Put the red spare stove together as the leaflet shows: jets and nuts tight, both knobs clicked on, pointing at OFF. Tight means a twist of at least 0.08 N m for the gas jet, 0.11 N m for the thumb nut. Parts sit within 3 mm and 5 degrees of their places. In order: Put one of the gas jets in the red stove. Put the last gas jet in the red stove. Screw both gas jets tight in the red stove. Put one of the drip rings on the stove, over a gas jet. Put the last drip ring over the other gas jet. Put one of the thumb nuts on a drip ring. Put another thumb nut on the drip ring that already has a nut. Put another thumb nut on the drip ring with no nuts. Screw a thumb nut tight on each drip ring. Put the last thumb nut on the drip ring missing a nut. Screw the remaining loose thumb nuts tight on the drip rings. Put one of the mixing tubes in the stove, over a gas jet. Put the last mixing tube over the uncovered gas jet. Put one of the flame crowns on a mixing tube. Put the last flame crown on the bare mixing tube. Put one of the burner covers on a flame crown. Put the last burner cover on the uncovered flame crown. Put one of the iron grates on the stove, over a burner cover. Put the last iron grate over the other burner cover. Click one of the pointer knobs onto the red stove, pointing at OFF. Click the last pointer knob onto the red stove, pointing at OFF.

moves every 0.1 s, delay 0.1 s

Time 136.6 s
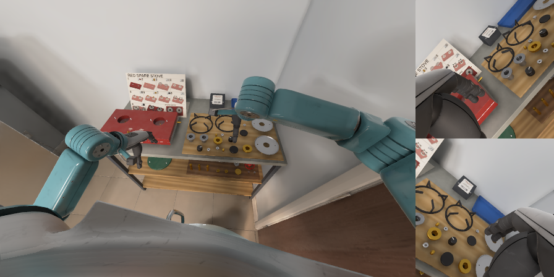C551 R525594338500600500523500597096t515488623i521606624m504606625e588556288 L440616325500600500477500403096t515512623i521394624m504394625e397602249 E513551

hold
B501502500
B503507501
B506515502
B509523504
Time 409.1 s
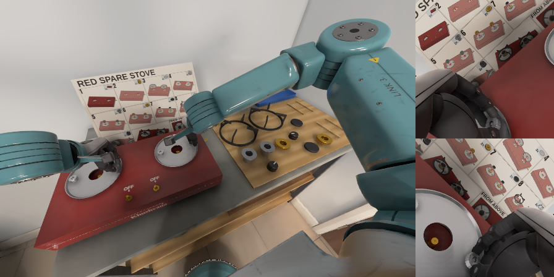C546 R486592336504600505466496594006t514534623i524559626m506550623e561522325 L426592312503600505536504407010t513468623i525444625m505444624e379526240 E477546

Re491498500 L501502500500506499500
Rt511521492m499495496
hold
Rt513522492i492480491 Lt500479493i497512496m500508496
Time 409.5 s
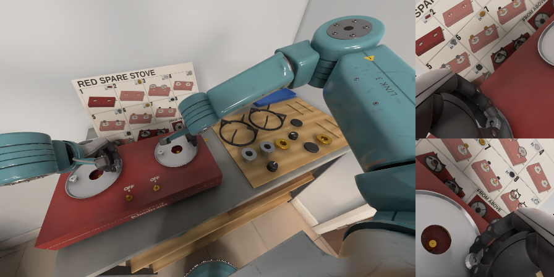C546 R486592336505600505473496596005t513534623i528557626m506549623e559521325 L426592312504600505529504404010t514468623i525443625m505444624e378526238 E477546

hold
R497501499500500501500t507511497i493490496m500500501 Lt500489497i498506498m500504498
R497500499t500499500i498501500 L501502501t499500500i500500499m500500499
Rt500499500i499502500m500502500 L501501501t499501500i500499500m500499500
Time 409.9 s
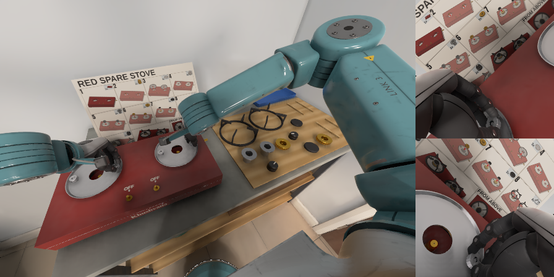C546 R486592336504600505472496596002t512534623i530555625m505546620e559521325 L427592312504600506529504404010t515468624i524443625m505444625e378526238 E477546

R497499499t501498500i500502500m500503500 L501500501t499502500i500498500m500498500
R497498499t501498500i500502500m500504501 L501499500t500502499i500498500m500497500
R498498500t502497500i500503500m500504501 L501498500t500502499i500497500m500497500
R498498500t503494500i498507499m501515503 Lt500502500m500497500
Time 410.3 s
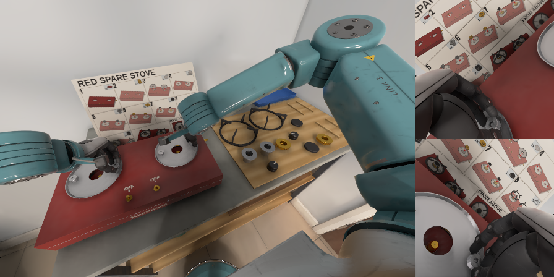C546 R485592336504600505472496596007t511531624i529559626m505547620e559521325 L427592312504600505528504404015t514471624i524441625m505442624e378526238 E477546

Ri497506500m501519505 Lt500501500m500498500
Rt502498501i497504500m502520505 Lt500499500m500499500
Rt501502501i497501500m501510503 Lt500498500i500497500m500497500
Ri498499500m500500501 Lm501497501
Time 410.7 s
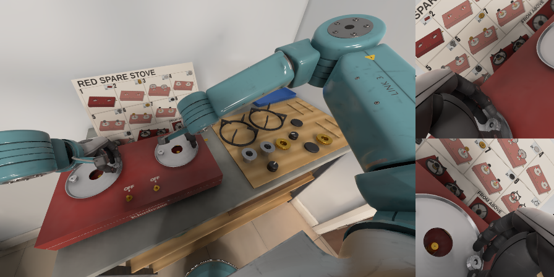C546 R485591336504600505472496596025t514526624i526565626m506565625e559521325 L427592312504600505528504404019t514472623i525439625m505439624e378526238 E477546

Lt501499501
R499500500501500498500 L499500500501500498500i499499500
R498500500501497496500 L498500500501497496500
R498498500500484496500m500499500 L498498500500484496500m500499500e505495507
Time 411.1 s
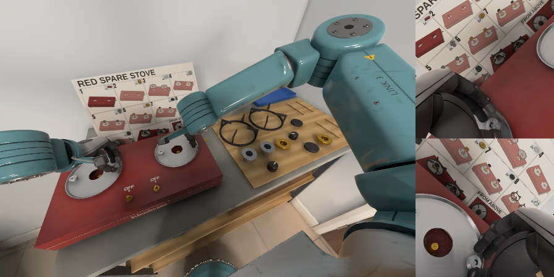C546 R485591336505600506472496596022t515528625i524565626m506566626e558521325 L427592312505600506528504404020t515471624i524436625m506436625e378526238 E477546

R499496500498471497500 L499496500498470498500
R501497500497464498500 L501497501497464499500
R501501500497462499500 L500500500497462499500
R500504500496461499500 L499504500496461499500e524498533
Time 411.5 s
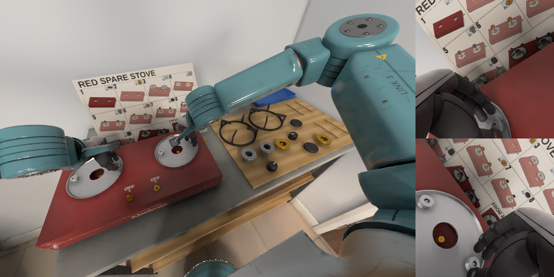C546 R484591336508600506441500581021t515528625i524565626m506565626e565521324 L426591312507600506559501420021t515471624i524436625m506435625e381525245 E477546

R500505500496464499500e519503497 L500505500496464499500e523498529
R500503501498477500500 L501503500498477500500
hold
hold
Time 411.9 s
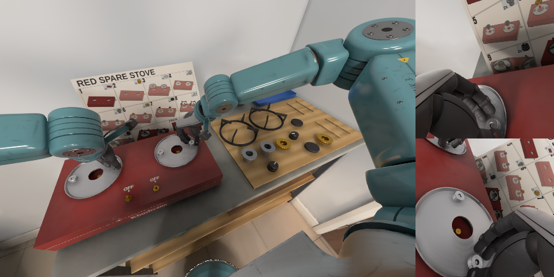C546 R484591335506600505411503545021t515528625i524565626m506565626e573522322 L427591311506600505590497456021t515471624i524436625m506435625e390524255 E477546

hold
hold
R501502501499500502500t500506500i500494500m500494500 L501503500499500502500t500495500i500504500m500505500
R502503501498500504500 L501504500498500504500
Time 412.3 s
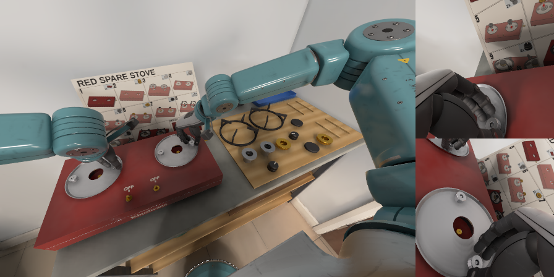C546 R484591336506600505410503544021t515529625i524564626m506565626e574522323 L427592311506600505590497457021t515471624i524436625m506435625e390524255 E477546

Rt500501500i500494500m500494500 Lt500501500i500505500m500505500
Ri500498500m500494500 L499504501t500502500i500505500m500505500
Rt500506499i499496499m500497499 Li500505500m500501500
Rt502518495i498492497m500494497 Li500505500
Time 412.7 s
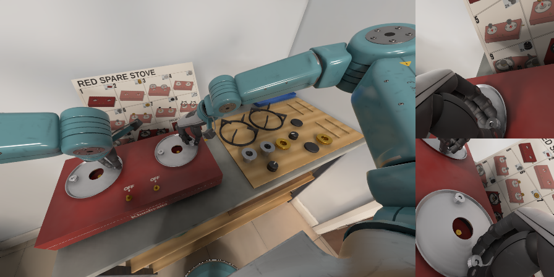C546 R485592336502600504410500544014t515530625i524559626m506557626e576523323 L427592312503600504590499457015t515471624i524442626m506441626e392524257 E477546

R501504500500503500500t503529489i497488495m499491494 L501504500500503501500t500495499i500502499m500503498
R500504501500506500500t503530487i497486494m499488493 L500504500500507501500t501484496i499506497m500509496
R500503501500508500500t503530487i497485494 L500504500500509501500t503475491i497511495m499514494
R500503501500509501500t504529488 L500504500500509500500t503473489i497513494m499515493
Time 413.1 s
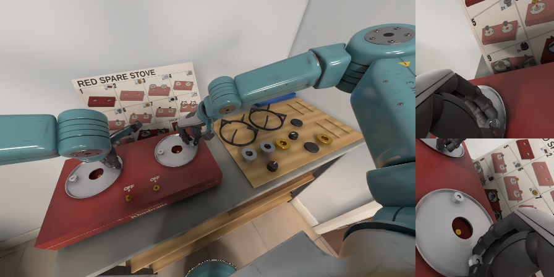C546 R485592336502600504412500548010t514534624i524559625m506557625e575523323 L427592312502600504587500451011t516468624i524443625m506441625e391524257 E477546

R500503502500509501500m499487494 L500504500500508500500i497514494
R500502502501509500500 L500504500500508501500t501475490
R500502502501509500500 L500503500500509501500
R500502502500509500500 L500503500500509500500
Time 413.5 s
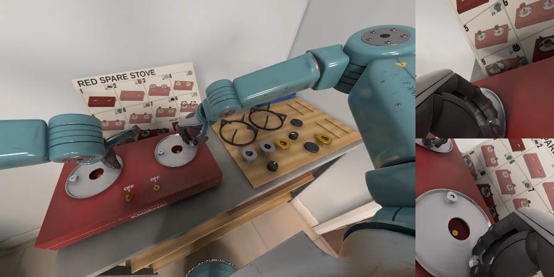C546 R485592336502600504419499559009t513534624i524558625m506558625e575524323 L427592312502600504581501442009t518467624i524443625m505443625e389524255 E477546

R500502502500509500500 L500504500500509500500
R500502502501508500500 L500503501500508500500
R500502502501505500500t509529488 L500503500500505500500
Lt497475490
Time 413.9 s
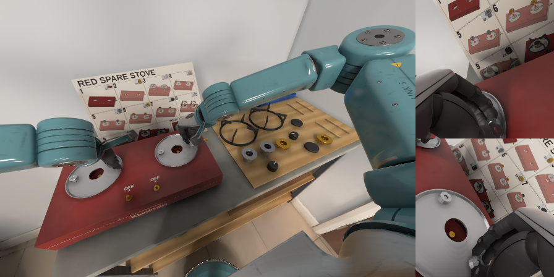C546 R485592335502600505426498567009t511534624i524557625m506558625e573524324 L427592312503600505574501433009t519467624i524443625m505443625e387524252 E477546

hold
hold
R501502503500504500500e498498500 L500503500499504500500
R501502503500507500500e494496500 L500504500500507500500
R501502502500508499500t511529488m499486493 L500504500500507500500t496475490
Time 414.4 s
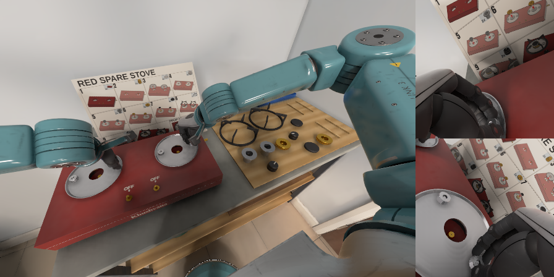C546 R485592335502600504427498569009t511534624i524557625m506558625e572524324 L427592312503600504573501431009t518467624i524443625m505443625e387524251 E477546

R501503502500508499500 L500503500500507500500
R501503502500508500500 L500503500500508501500
R500502502501508500500i497485494m501488494 L499503500500508501500
R499502501501508500500i496483493m501496498 L499504500500508500500t495476490i497512495
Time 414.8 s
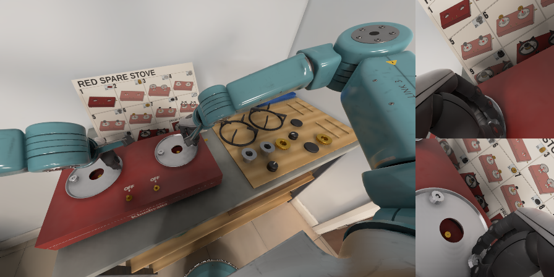C546 R485592336503600504435499576006t513535624i524559626m504551622e570523324 L427592312503600505565502424008t519467624i524445624m505443625e385524249 E477546

R498502500500507500500 L499504500500507500500
R498502500500505500500 L499504500500505500500e499498497
Lt493476490e499498498
hold
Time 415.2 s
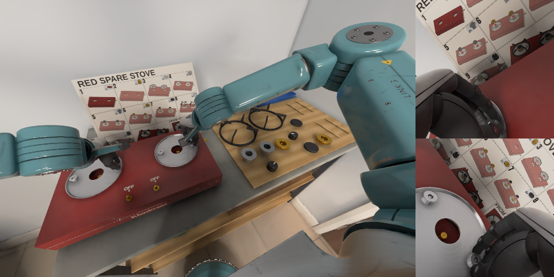C546 R485592336503600505442498582006t513535624i524560626m505551622e568523324 L427592312503600505558503419008t519466623i523445624m505443625e383524247 E477546

hold
Rt510528488i497481493m500497499
R498503500500502500500 L499504500500502500500t491476490
R498503500500504501500 L499504500500505500500
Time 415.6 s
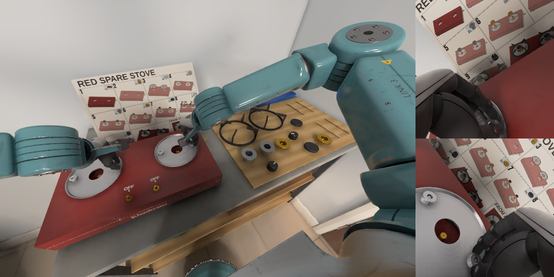C546 R485592336503600505442498582006t513535624i524559626m505551622e568523324 L427592312503600505558503419008t519466623i523445625m505443625e383524247 E477546

R498503500500506501500 L499504500500507499500
R498503500500507500500i494481492m500498499 L499504500499508500500
R497503500500508500500t511529487 L499504500500508500500
R498503500500508500500 L499504500500508500500
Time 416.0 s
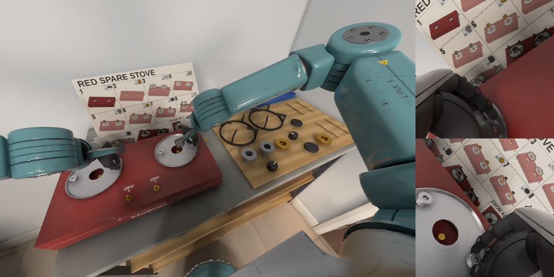C546 R485592336503600505449497586005t513535624i526559626m505551623e566523325 L427592312503600505552503414008t519466624i523445624m505443625e382524245 E477546

R498503500500507500500 L499503500500508500500t490476490i498511496m501514493
R498503501500507500500 L499503500500508500500
R498503501500506500500 L499504500500507500500
Rt514528488i495480491 L499504500t489475489i497510496m499513494
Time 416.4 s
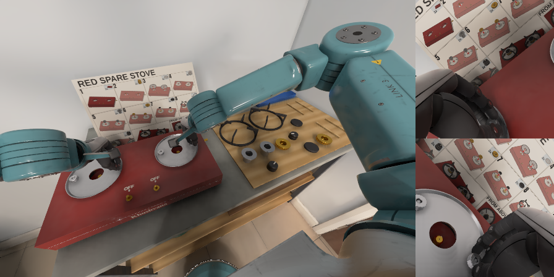C546 R485592336503600505458496591005t511536623i525559626m505552623e563523325 L427592312503600505543504410008t518467624i524445625m507442626e380525243 E477546

hold
hold
Lm499514492
Rt510521491i500484493m501500500 Lt495482494i499507497m500511495
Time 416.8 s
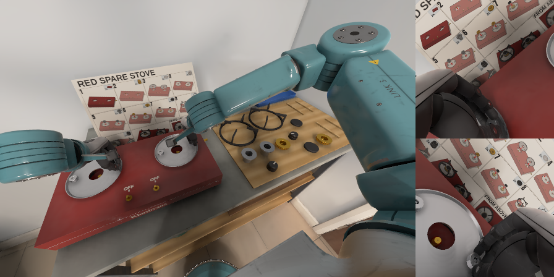C546 R485592336504600506460496592005t513536624i521560626m505551622e562523325 L427592312503600505540504408008t517467624i523446625m506442626e380525242 E477546

R496501499t503507498i501495499m500501501 L497503500t498494498i500502499m500504498
Rt499499500i500501500m500502501 L497502500t501501500i500499500m501500500
R496500499t499498500i499501500m500503501 L498501499t500501500i500498500m500499500
R497499500t499498500i499501500m500504501 L498500499t499501500i500498500m500498500
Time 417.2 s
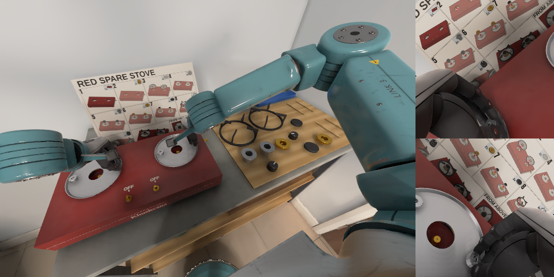C546 R486592336504600505461497592006t512535624i522562626m505550622e562523325 L427592312503600505540503408010t518468624i524445625m506441626e380525242 E477546

R497498500t500498500i500502500m500505501 Lt499502500i500497500m500497500
Rt501495500i500505500m500511502 L499499500t498504500i500493500m500494500
Rt503495500i501503499m500511502 L499499500t497504500i500492500
Rt504496500i502501499 Li500493500m500497499
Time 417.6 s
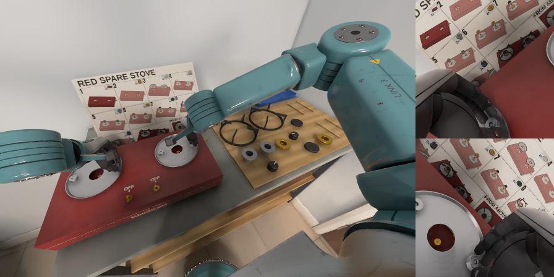C546 R485591336504600505460497592014t511531624i521564626m505556623e563523325 L427592312503600505540503408017t518471624i524440625m506438626e380525242 E477546

R500500500t503499500m501504501 Lt499500500i500497500
Lt499498501i500500501
Rt501501500 Lt500498500m501500500
R499500500500500499500
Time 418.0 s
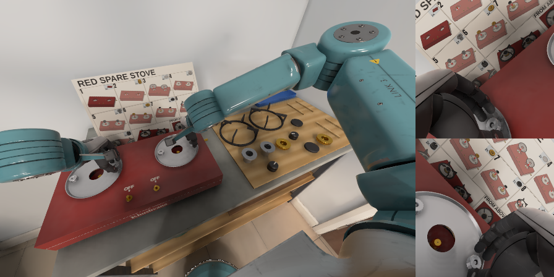C546 R485591336504600505460497592022t515528624i523565625m506564625e563523325 L427592312503600505539503408023t516473624i524434625m506435625e380525241 E477546

R498500500501500497500 Lt500499500
R498499499501493496500e498495499
R499497499499480497500
R500498500497469498500
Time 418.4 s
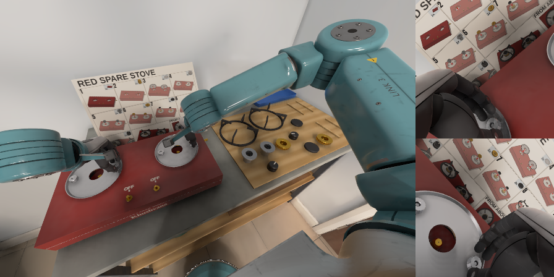C546 R485591336507600507457497590021t515528624i523565625m506564625e561522325 L427592312503600505539503408022t515471625i524435626m507435625e380525241 E477546

R500503500497465499500e528504497
R500504500498473500500
R499502500499487500500
hold
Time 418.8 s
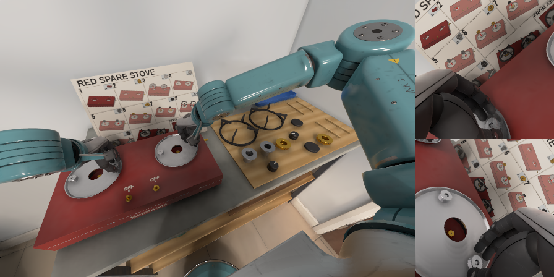C546 R484591335506600506423501564021t515528624i523565625m506564625e571522323 L427591311503600505539503408022t515471625i524435626m507435625e380524241 E477546

hold
R501500501500500500500
hold
R500500500
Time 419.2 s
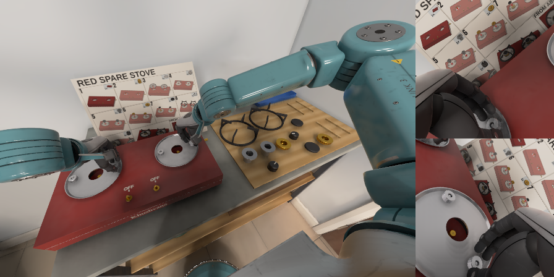C546 R484591336506600506421501561021t515528624i523565625m506564625e571523323 L427591312503600505539503408022t515471625i524435626m507435625e380524241 E477546

hold
hold
R501502500499500502500t500504500i501495500m500496500
R502504500498500504500
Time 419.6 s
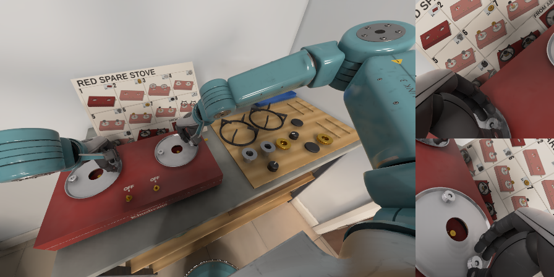C546 R484591335506600506421501561021t515528624i523565625m506564625e571523323 L427591312503600505539503408022t515471625i524435626m507435625e380524241 E477546

Rt500501500i500495500m500496500
R501503501499500501500t500498500i500495500m500496500
Ri500499500m500496500
Rm500496500
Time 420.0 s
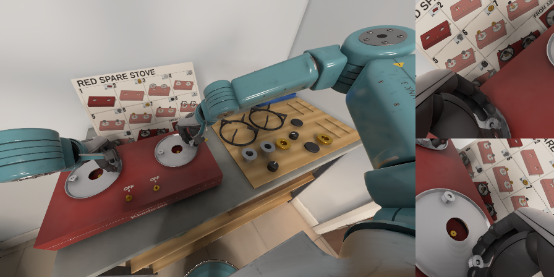C546 R485592336503600504421499561015t515530624i524559626m506559625e574524323 L427591312503600505539503408022t515471625i524435626m507435625e380524241 E477546

R501502500500503500500i500499499m500501500
R501502500500506501500t501509498i499493498m500496498
R501502500500508501500t501519494i498488496m499491495
R501502500501509500500t503527490i497485495m499487494
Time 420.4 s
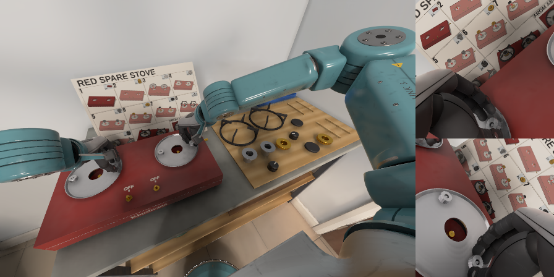C546 R485592336502600504424499566012t515531623i524558625m507557625e573524323 L427591312503600505539503408022t515471625i524435626m507435625e380524241 E477546

R500502500501509500500
R500502500500508500500i496485494m499488494
R501502500500508500500
R501502500500509500500t506525491e492495500
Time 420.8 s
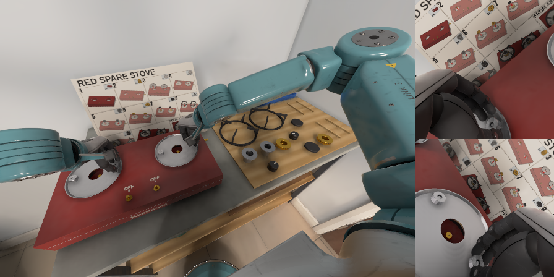C546 R485592336502600504433498574010t513532623i524557625m506556625e571525324 L427591312503600505539503408022t515471625i524435626m507435625e380524241 E477546

R501502500501509500500
R501502500501508500500
R500502500500505500500t506518494i498489496m500491496
Rt507519494i497488496
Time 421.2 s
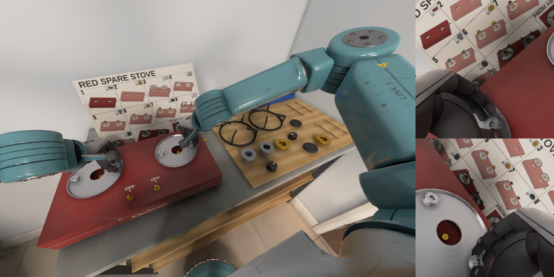C546 R485593336502600505442497581009t512533623i524557625m505555624e568525325 L427593312503600505540503408022t515471625i524435626m507435625e380525242 E477546

Rt507522492i497487495m500491496
Rt508525490i496485493m500489494
hold
R500502500500502499500
R500502499500504500500
R500502499500506500500
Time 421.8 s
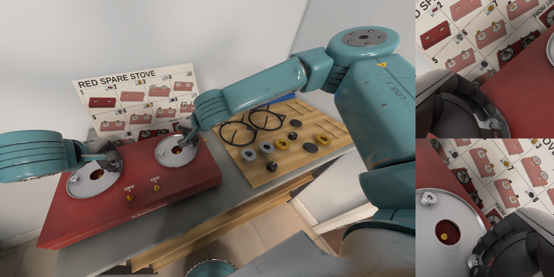C546 R485593336503600505443498582009t513533623i523558625m507555624e567525325 L427593312503600505539503408022t515471625i524435626m507435625e380525242 E477546

R500502499500507500500
R499502499500508500500
R500502499500508500500
R500502499500507500500
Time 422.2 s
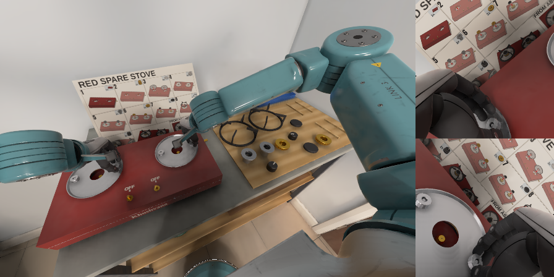C546 R485593336503600505451497587009t512533623i523558625m507555624e565525325 L427593312503600505539503408022t515471625i524435626m507435625e380525242 E477546

R500502499500507500500t510525490i498484494
R500501499500506500500
hold
hold
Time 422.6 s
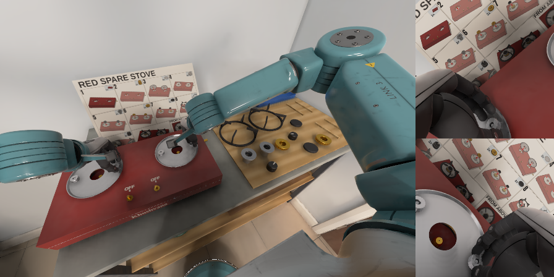C546 R485593336504600505460496591008t512533623i525557625m507555624e563525325 L427593312503600505539503408022t515471625i524435626m507435625e380525242 E477546

R499501499500503500500t511524490
R499501499500506500500
R499501499500508500500
R499501499500508500500t512524490i495484493
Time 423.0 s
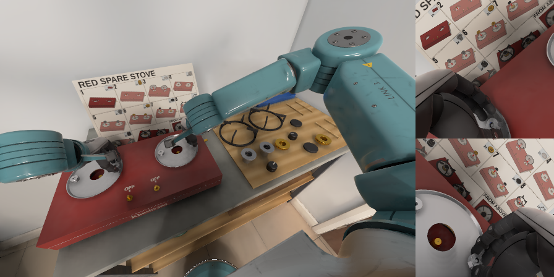C546 R485593336504600506464496593008t512534623i526557625m507555624e561525326 L427593312503600505539503408022t515471625i524435626m507435625e380525242 E477546

R499501499500507500500
R499501499500507500500
R499501499500508500500t514524490i495483493
R499501499500507500500
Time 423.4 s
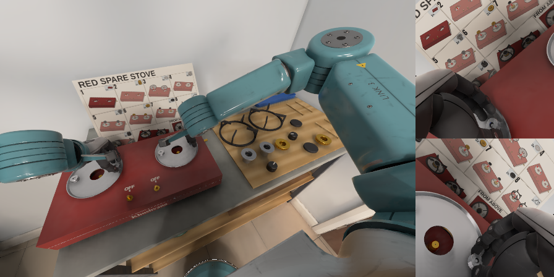C546 R485593336504600506474496596008t511534623i526558625m507555624e558525326 L427593312503600505539503408022t515471625i524435626m507435625e380525242 E477546

R499501499500505500500
hold
hold
R499501500t510519493i496487495m499492496
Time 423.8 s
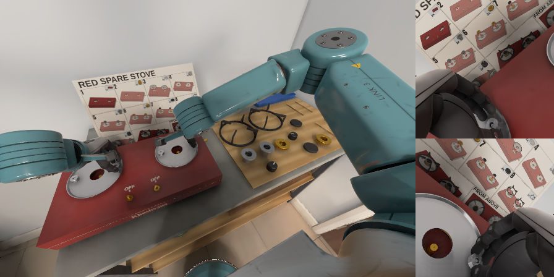C546 R485593336504600506480495598009t513533623i526558626m507556624e556525326 L427593312503600505539503408022t515471625i524435626m507435625e380525242 E477546

R499500500t499507498i498496499m500497499e500496500
R499499500t494500500i500501500m500501500
R500498500t495499500i500502500m500501500
R500498500t497499500i500502500m500502500
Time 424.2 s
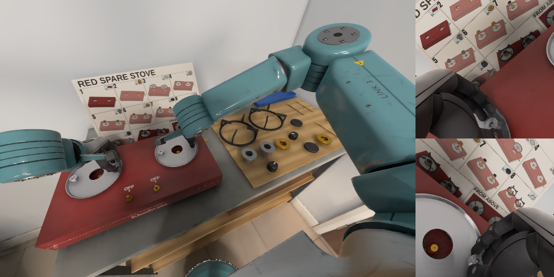C546 R485592336504600505481496598011t516531624i526558626m507557625e556523325 L427592312503600505539503408022t515471625i524435626m507435625e380525242 E477546

R500498500t498499499i500502500m500502500
Rt500496500i500506500m500506500
R500499500i499506499m500506500
Rt502499501i499504500
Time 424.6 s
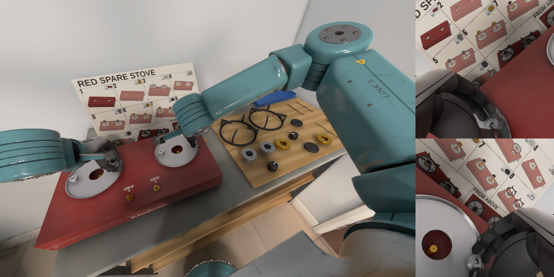C546 R485592336504600505481496598017t513529623i526562626m507560625e556523325 L427592312503600505539503408022t515471625i524435626m507435625e380525242 E477546

Ri499501500
Ri499499500
R499500500500500499500
R498500500501500497500
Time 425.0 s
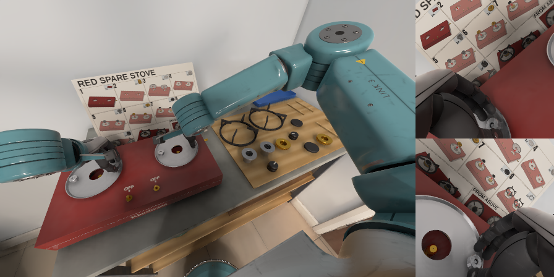C546 R485591336504600505481496598022t515528624i524565625m507564625e556523325 L427592312503600505539503408022t515471625i524435626m507435625e380525242 E477546

R497499500501491496500
R498498500499477497500
R500498500497466498500e532498498
R501501501497462499500
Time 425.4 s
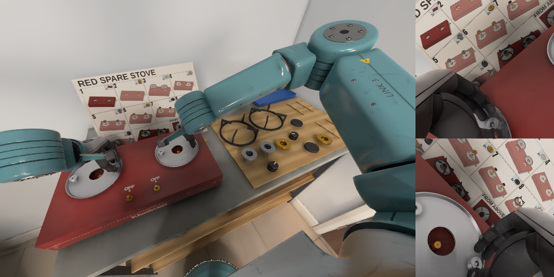C546 R484591336508599506460497592022t515528624i524565625m507564625e558523325 L427592312503600505539503408022t515471625i524435626m507435625e380525242 E477546

R500503500498470500500
R500503500499485500500
hold
hold
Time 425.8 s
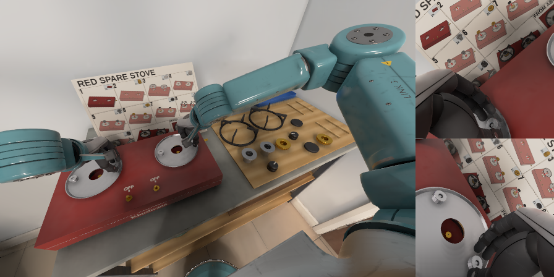C546 R484592336507600507432500573022t515528624i524565625m507564625e568524324 L427592312503600505539503408022t515471625i524435626m507435625e380525241 E477546

hold
R501502501499500502500t500503500i500497500m500498501
R502504501498500504500t500505500i500495500m500496501
R502503500498500503500t501500500i500495500m500495500
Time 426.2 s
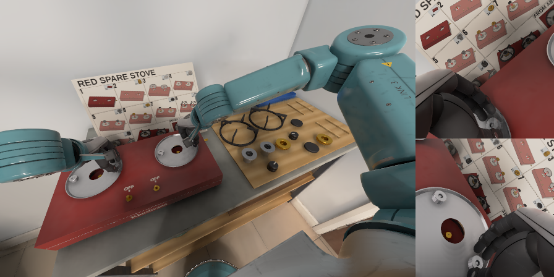C546 R484592336505600506432499573020t515529624i524563625m507564625e569524324 L427592312503600505539503408022t515471625i524435626m507435625e380525242 E477546

Rt500499500i500495500m500494500
Rm500494500
Ri499500500m500495500
R501503500500503500500t501506499i499497499m499498499
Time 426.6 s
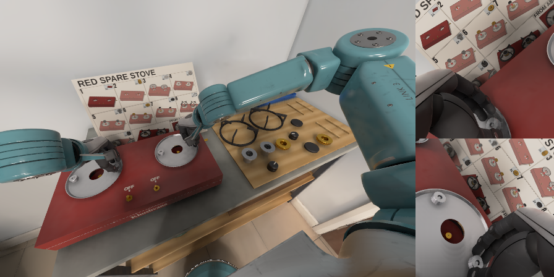C546 R485592336503600505432499573014t515529624i524559626m507558626e571525324 L427592312503600505539503408022t515471625i524435626m507435625e380525242 E477546

R501503500500507500500t502517495i498492497m499494496
R501503500500508500500t503527490i498487495m499489493
R501502500501508500500t503527489i498486494m499488493
R501501500501509500500t504527490i497486495m499488494
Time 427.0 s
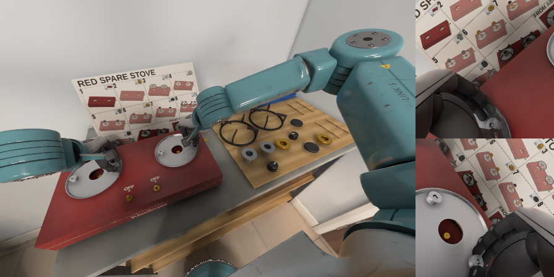C546 R485592336503600504438498579010t514532624i524558625m506557625e570525324 L427592312503600505539503408022t515471625i524435626m507435625e380525242 E477546

R500501500500509500500
R500501500500508500500e493498501
R500501500501508500500i497485494
R500501500501509500500
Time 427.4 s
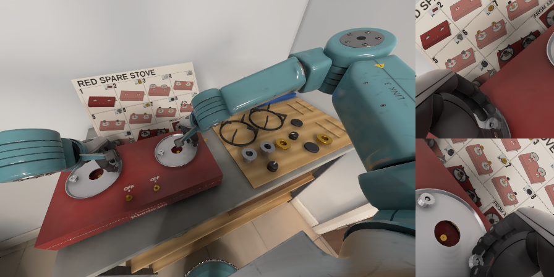C546 R485592336503600505448497585009t512533624i523558625m506556625e567525325 L427591312503600505539503408022t515471625i524435626m507435625e380525242 E477546

R500501500500508500500
R500501500500505500500
Rt509526490
hold
